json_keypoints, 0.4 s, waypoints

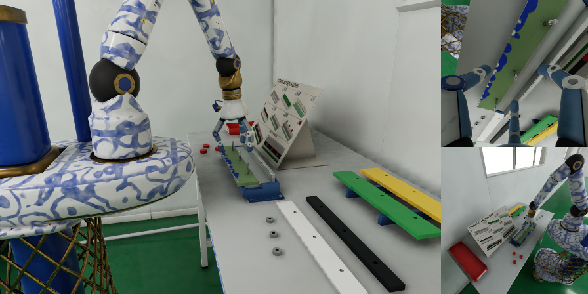R 385 176 105, 9 -1 -100, 100 -2 9, 90, tips 0 -53 146, 46 27 147, -46 27 147. Base. Camera 176 -765 406, 15 94 -30, 98 -17 -4
{"arm": {"points": [373.5, 176.3, 224.2, 329.9, 176.5, 99.6, 439.3, 174.6, 109.8], "thumb": [0.0, -52.8, 146.4], "index": [45.8, 26.6, 146.6], "middle": [-45.9, 26.6, 146.7]}, "base": [0.0, 0.0, 0.000]}

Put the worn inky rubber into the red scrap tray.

{"arm": {"points": [372.8, 177.1, 173.0, 329.2, 177.4, 48.4, 438.4, 175.9, 58.5], "thumb": [0.0, -52.1, 146.0], "index": [45.7, 26.9, 146.4], "middle": [-46.5, 26.8, 146.7]}, "base": [0.1, 0.0, 0.000]}
